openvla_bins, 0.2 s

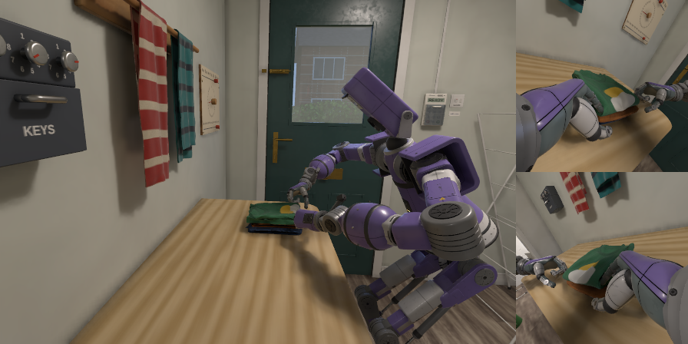R 183 147 1178, 12 73 -67, -97 -6 -25, 19, tips 15 23 124, 16 70 125, 6 43 74, -10 40 67. L 181 184 1006, 21 39 90, 94 18 -29, 19, tips 15 -23 124, 15 -71 125, 6 -44 74, -10 -40 66. Base. Camera 449, 2 -98 -21

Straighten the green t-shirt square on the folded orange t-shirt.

128 128 127 125 135 133 49 128 128 128 128 128 128 128 128 128 128 128 128 129 127 129 132 119 130 50 128 128 128 128 128 128 128 128 128 128 128 128 128 128 128
